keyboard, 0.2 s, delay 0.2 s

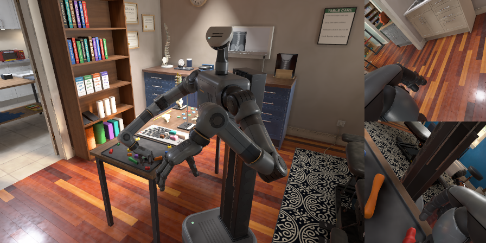R -224 782 1167, 4 100 1, 100 -4 -7, 22, tips 17 20 124, 26 72 125, 6 44 74, -13 40 66. L -16 434 574, 0 100 0, 95 0 32, 96, tips 17 13 122, 29 -106 123, 6 -107 125, -18 -107 121. Base. Camera 833, 0 39 92, 100 1 0

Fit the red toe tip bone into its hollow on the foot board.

R> d1 f7
